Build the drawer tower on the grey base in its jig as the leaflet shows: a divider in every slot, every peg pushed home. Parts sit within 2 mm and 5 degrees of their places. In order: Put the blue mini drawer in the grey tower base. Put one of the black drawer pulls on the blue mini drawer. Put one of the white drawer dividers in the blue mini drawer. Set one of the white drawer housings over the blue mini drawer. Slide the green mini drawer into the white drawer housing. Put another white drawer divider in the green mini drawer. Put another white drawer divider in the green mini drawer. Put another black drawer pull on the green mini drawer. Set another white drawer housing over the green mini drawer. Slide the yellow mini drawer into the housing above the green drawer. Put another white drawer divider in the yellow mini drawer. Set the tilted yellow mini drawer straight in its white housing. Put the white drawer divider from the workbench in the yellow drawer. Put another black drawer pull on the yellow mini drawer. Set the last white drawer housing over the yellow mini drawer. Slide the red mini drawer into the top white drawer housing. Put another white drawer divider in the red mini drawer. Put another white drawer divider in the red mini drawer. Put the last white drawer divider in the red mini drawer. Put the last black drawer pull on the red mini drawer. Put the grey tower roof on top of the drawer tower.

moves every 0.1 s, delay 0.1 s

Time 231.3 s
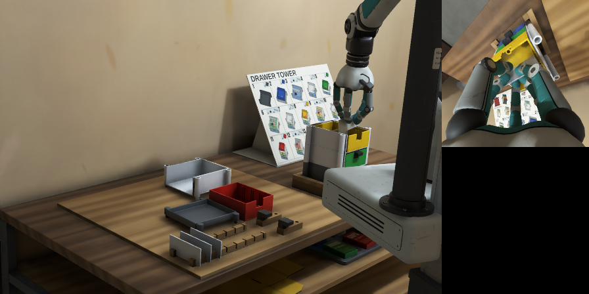C516 R595609707501599512429492570015t500479647i511497646m506511649r493511649l481496649e608500609

R501502499497500504500
R503504501496500504500
R504504502496500504500
R503503502497500504500
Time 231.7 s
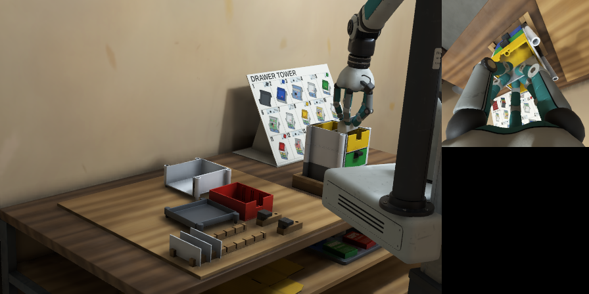C516 R594610707496600507429492570015t500479647i511497646m506511649r493511649l481496649e608501611

R502503501
R501504500
R500505500500500500500
R500505500
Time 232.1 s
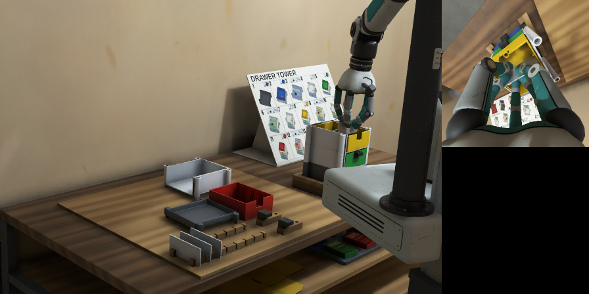C516 R595612707493600505430491571015t500479647i511497646m506511649r493511649l481496649e609503614

R500505499
R500505499
R500504499
R500504500
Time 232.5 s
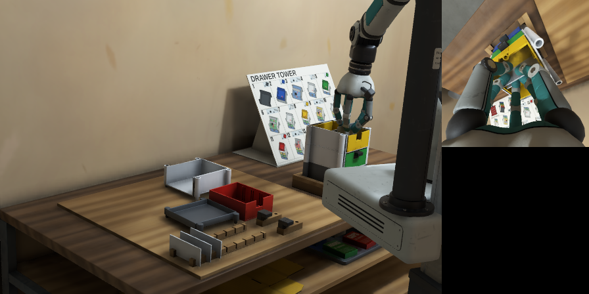C516 R594615707493600505430492571015t500479647i511497646m506511649r493511649l481496649e609504615

R500505499
R501505499
R501505499
R501505499
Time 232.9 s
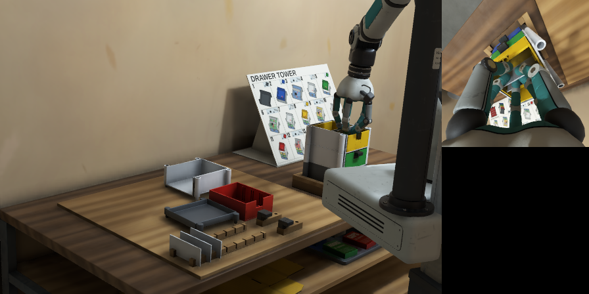C516 R594618707493600505430491571015t500479647i511497646m506511649r493511649l481496649e609505616

R501504499
R501504499
R500504499
Ri501499500
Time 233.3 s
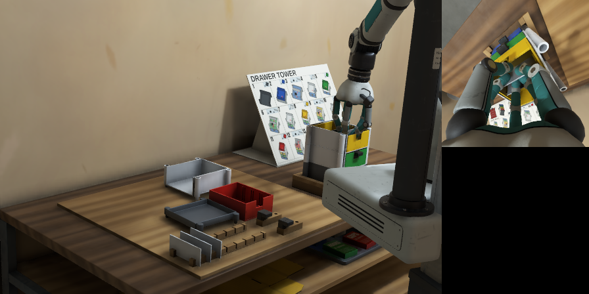C516 R594620707493600505430491571014t500481646i511497646m506511649r493511649l481496649e609505617

R501501499t500498501i501499501
hold
Ri502500502
Rm497496498r503496498l500503500
Rt500499500i500501500m499499500r501499500l500501500
Ri500500499m500501500r500501500l499500500
Rr499501500
Rt500498500i501500499m500501499l498500500
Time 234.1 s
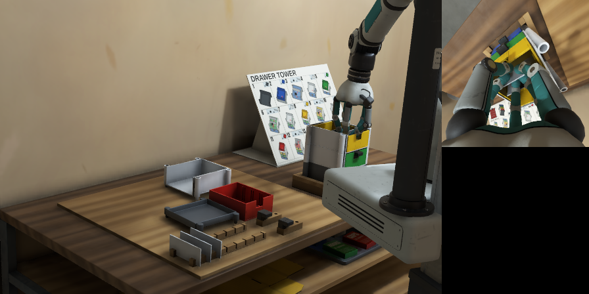C516 R594620707493600505430492571015t500481645i512494647m507512649r493512649l481495649e609506617

Rt500497501i502500500m501501500r499501500l498500500
Rt500494501i504499500m502503500r498503500l495499500
Rt500488502i510498500m505506499r495506498l491497499
Rt500483502i513497500m508510498r492510498l491497498
Rt500482502m509511498r491511498l494497498
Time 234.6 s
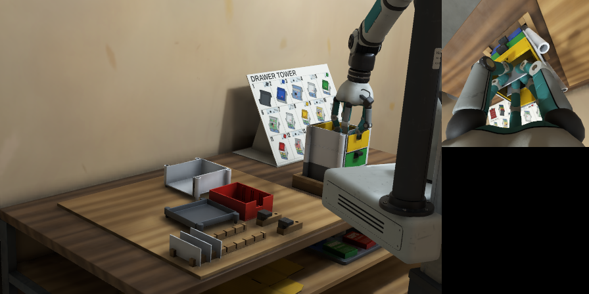C516 R594620707493600505430492571019t500479644i516493646m509513648r491513648l477494648e609506617

R501502499t500482503m508511499r492511499
Rt500487503m506509500r494509500
Rt500498502m502505502r498505502l498499501
Rt500506502i503500501m501503503r499503503
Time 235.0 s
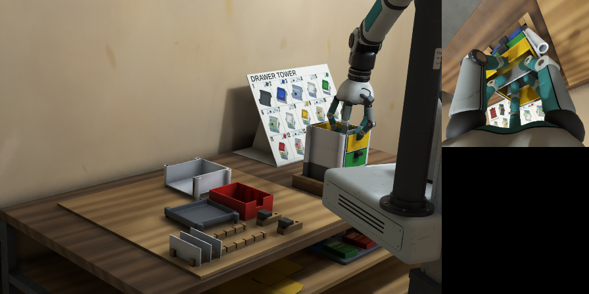C516 R594619707493600505430492571041t500464645i523492646m516520644r484520644l475492645e609505617

Rt500504499i498501499m500501501r500501501l501500500
Rt500513495i485505492m490488493r510488493l515505493
Rt500522489i473509483m481476483r518476483l527509484
Rt500526486i470510478m480473477r520473477l530510478
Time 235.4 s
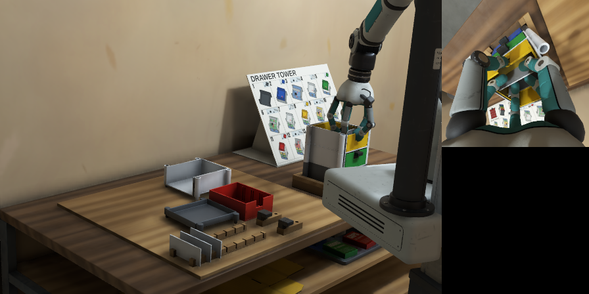C516 R595620707493600505430492571036t500468645i519494644m514519644r486518644l480493644e609506617

Rt500524488i479507486m486479483r514479483l519506486
Rt500523489i487504493m489483487r511483487l512503493
Rt500521490i490503495m491485489r509485489l509503495
Rt500518492i492502496m493487491r508487491l508502496
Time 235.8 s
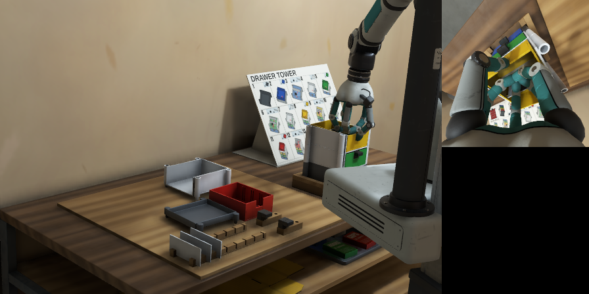C516 R595620707494600504430493571024t500469645i504499637m507512641r493513641l494498637e609506617

Rt500516493i495502497m494489493r506489493l505501497
Rt500514494i497501498m496491495r504491495l503500498
R500498500t500512495i499501499m497493496r503493496l501500499
R500489500t500511496i501500500m497494497r503494497l499500500
R499477498t500510496i502500500m498495497r502495497l499500500
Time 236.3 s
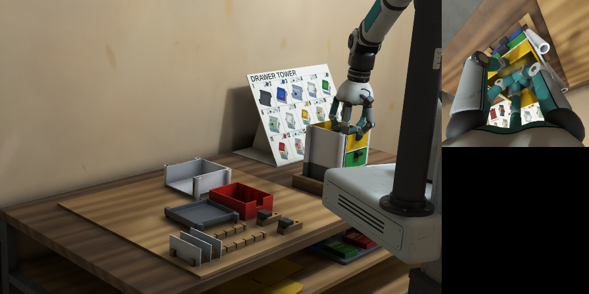C516 R594620707494600504430492571025t500468645i505498638m507513641r492513641l493498638e609506617

R495463494i502500501m498496497r502495497l499500501
R488461487500500500500t500509497m498496498r502496498l498500502
R476475475i501500501m499496498r501496498l499500501
R466491466499500499500t500510497i500501501m499495498r501495498
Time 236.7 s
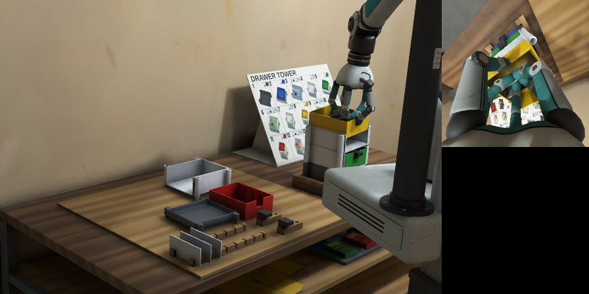C516 R592607705494600505430492571025t500468646i507497639m508513642r493513642l491497640e608501610

R462499462m500497499r501497499l501500500
R463503461t500496504i519494508m509511506r491512506l482495507
R465506461499500499500r489514507l478494508
R467508460
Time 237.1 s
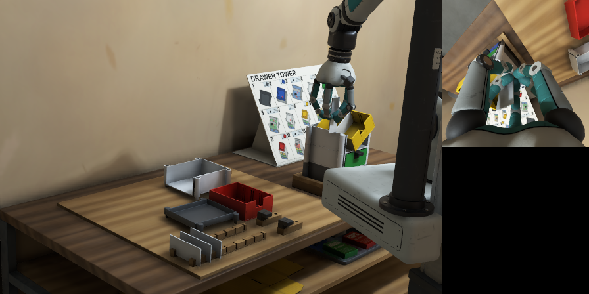C516 R576605689495600504429493571021t500477644i511496642m509513642r491514643l487495642e604495599

R468511460499500500500i506498501r497503501l495499501
R471515460498500500500r501499499l502501499
R473519460i501500500
R474520461499500499500
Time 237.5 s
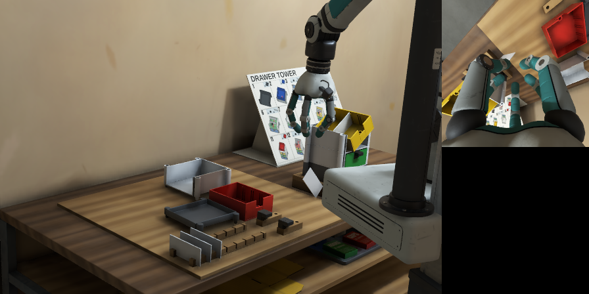C516 R561611671497600503429496571039t500472647i525491646m516522647r483523647l472491647e600493592

R475521460
R475522460499499500500
R475522460499499500500
R475523461499500500500
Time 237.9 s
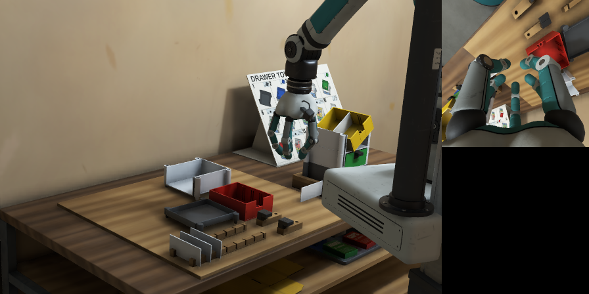C516 R549621653498600502429498570039t500472647i526491647m516522647r484523647l473491647e596492588

R476523461499500500500
R478523464499500500500
R484525473499500500500
R490526483499500500500
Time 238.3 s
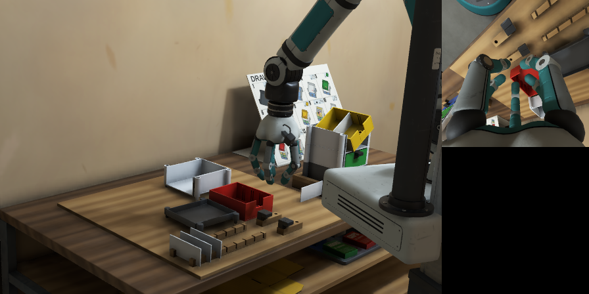C516 R538631636500600501429499570039t500472647i526491647m516522647r484523647l473491647e588494587

R496521492
R500513497
R501506499
hold
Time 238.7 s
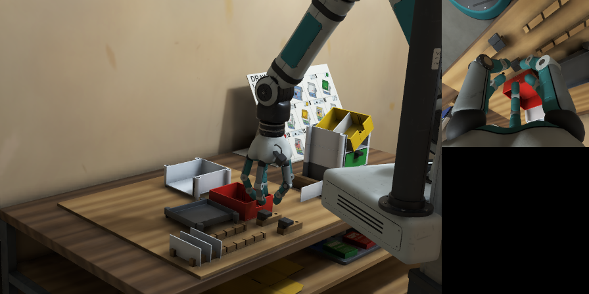C516 R535641632500600500429500571039t500472647i526491647m516522647r484523647l473491647e582497590

hold
Rt500495500i497501500m503505500r496505500l503501500
Rt500491500m504506500
hold
Rm502503500r498502500
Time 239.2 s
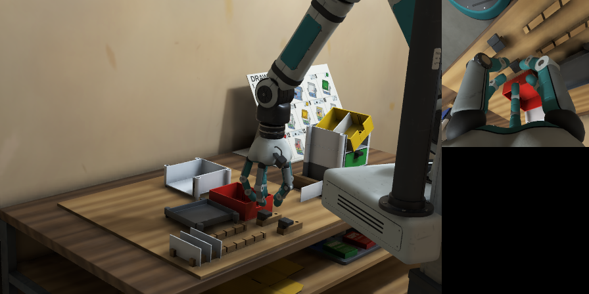C516 R535642632500600500429500570047t500468647i524492647m518525647r481526647l475492647e582498591

hold
hold
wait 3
R502504500
R502510500500501500500
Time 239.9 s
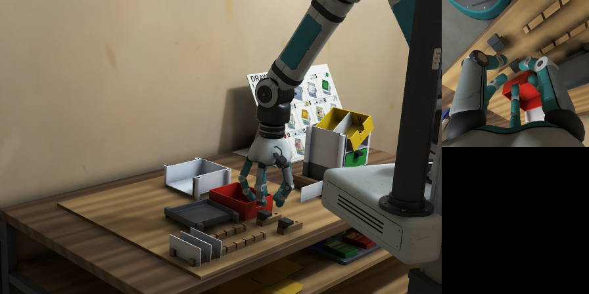C516 R535641632500600500429500570054t500463647i523492647m520528647r480528647l476492647e582498591

R501516499500502500500
R501518499500502500500
R501514500
R501509500
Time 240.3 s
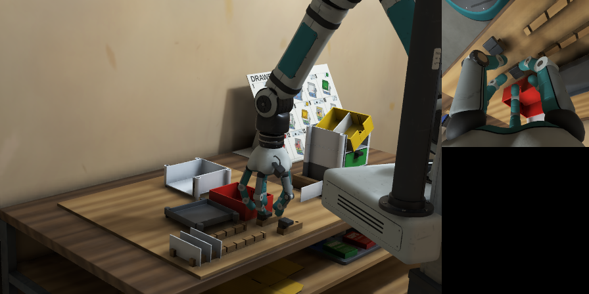C516 R535648632500600500431500572054t500463647i523492647m520528647r480528647l476492647e578501594

hold
R501500499
hold
hold
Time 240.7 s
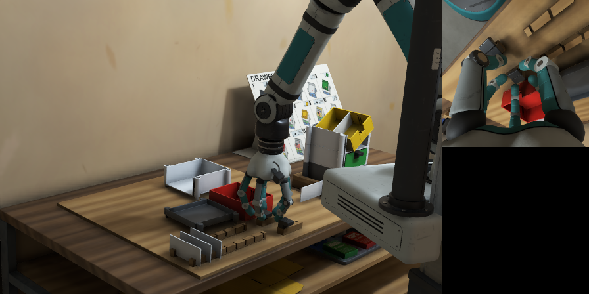C516 R535651632500600500431500572054t500463647i523492647m520528647r480528647l476492647e577502595

Ri493502500l507502500
hold
Ri493502500l507502500
Ri493503500l507502500
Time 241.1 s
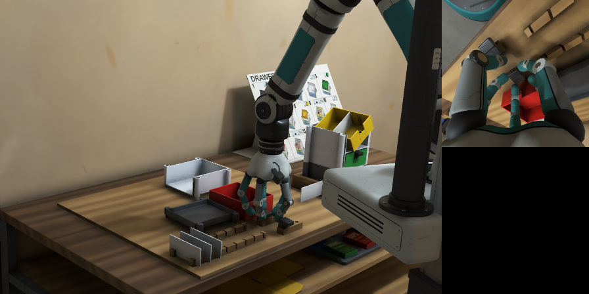C516 R535651632500600500431500572054t500463647i519494647m520528647r480528647l480494647e577502595

Rl507502500
Ri493503500
Rl507502499
Ri493501499l507502499
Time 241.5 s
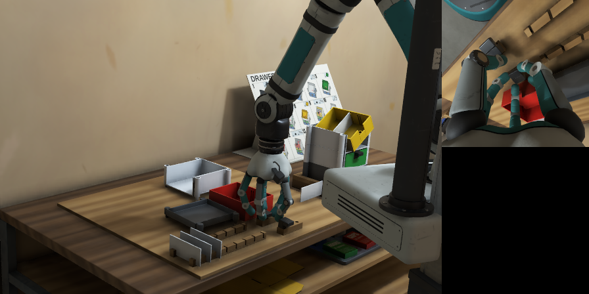C516 R535650631500600500431500572054t500463647i518495650m520528647r480528647l482494649e577502595

Ri490501498l507501499
Ri490501497l509501498
hold
hold
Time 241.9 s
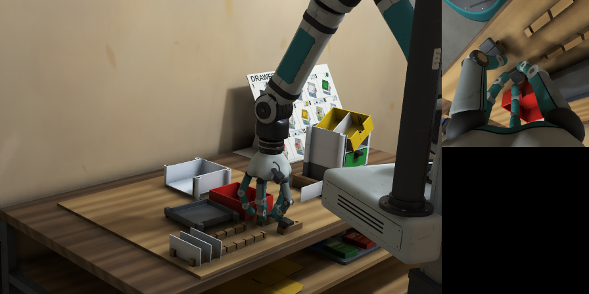C516 R535651631500600500431500572054t500463647i517495652m520528647r480528647l481495652e577502595

R501491500
R501480500
R501466499
R502455500
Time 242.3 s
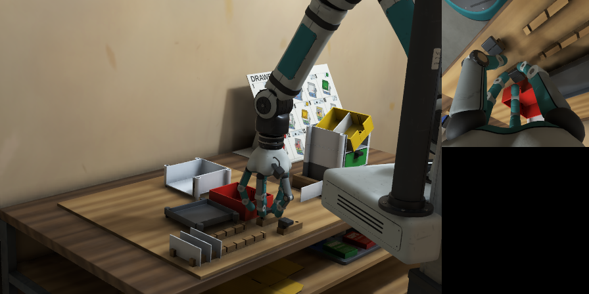C516 R535647632500600500431500572054t500463647i517495652m520528647r480528647l481495652e579500593

R505451505501500499500
R510453512502500498500
R516462523502500498500
R523471533502500497500
